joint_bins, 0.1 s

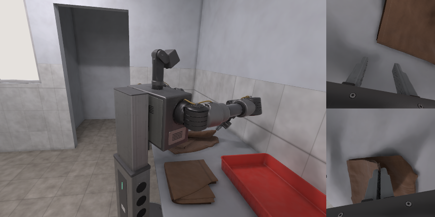R joints 93 17 -108 73 -44 14 -29, 660 -51 105, 16 47 -87, 7 -88 -47, 3. L joints 91 31 -111 59 -53 37 40, 657 248 83, 2 -53 -85, -100 -3 0, 50. Torso joints 714. Base. Camera -460 -658 638, 62 73 -30, 77 -64 4

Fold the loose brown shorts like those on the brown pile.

124 128 127 123 129 132 124 0 128 128 128 128 128 128 128 116 128 128 128 128
